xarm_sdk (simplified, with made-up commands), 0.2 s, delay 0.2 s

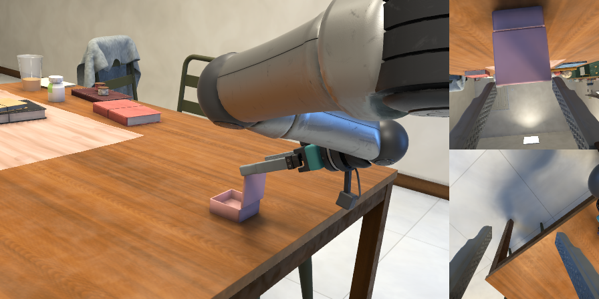R 442 -103 300, 0 0 -100, 0 100 0, 80. L 511 189 109, 64 66 -41, -72 70 1, 70. Camera -276 369 390, 94 -14 -30, -12 -99 7
right.set_servo_cartesian([442.5, -103.3, 299.9, 180.0, 0.0, 180.0])
right.set_gripper_position(850)
left.set_servo_cartesian([511.2, 188.6, 108.8, 178.5, 66.1, -135.7])
left.set_gripper_position(743)

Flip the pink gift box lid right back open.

right.set_servo_cartesian([442.5, -103.1, 300.2, 180.0, 0.0, 180.0])
left.set_servo_cartesian([504.4, 181.3, 107.8, 178.1, 72.6, -135.8])
left.set_gripper_position(728)
